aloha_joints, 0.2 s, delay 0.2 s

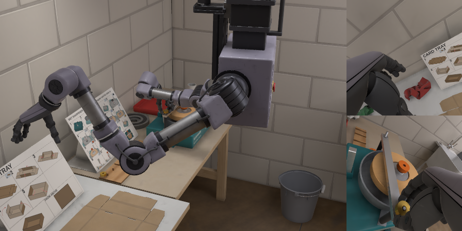R joints 31 23 59 -13 -112 118, 452 -563 187, 0 0 -100, -72 -70 0, 24, tips 15 26 124, 22 65 125, 5 65 125, -12 43 56, -28 40 51. L joints 54 27 96 28 -112 3, 593 425 527, 0 0 -100, -100 0 0, 96, tips 15 12 123, 26 -105 124, 5 -106 125, -16 -106 122, -40 -102 103. Torso joints 663. Base. Camera -112 1562 1202, 22 -88 -43, -97 -23 -1
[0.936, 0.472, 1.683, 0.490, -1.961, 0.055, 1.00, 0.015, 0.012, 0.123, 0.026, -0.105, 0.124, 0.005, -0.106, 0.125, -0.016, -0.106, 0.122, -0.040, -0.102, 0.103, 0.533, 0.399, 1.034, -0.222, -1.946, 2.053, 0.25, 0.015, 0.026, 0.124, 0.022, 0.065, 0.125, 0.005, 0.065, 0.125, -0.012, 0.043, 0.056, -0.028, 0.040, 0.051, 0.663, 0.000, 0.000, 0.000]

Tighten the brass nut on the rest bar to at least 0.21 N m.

[0.935, 0.472, 1.685, 0.491, -1.961, 0.056, 1.00, 0.015, 0.012, 0.123, 0.026, -0.105, 0.124, 0.005, -0.106, 0.125, -0.016, -0.106, 0.122, -0.040, -0.102, 0.103, 0.206, 0.481, 1.481, -0.167, -1.623, 1.430, 0.29, 0.014, 0.024, 0.124, 0.022, 0.069, 0.125, 0.005, 0.068, 0.125, -0.012, 0.042, 0.056, -0.027, 0.040, 0.051, 0.663, 0.000, 0.000, 0.000]
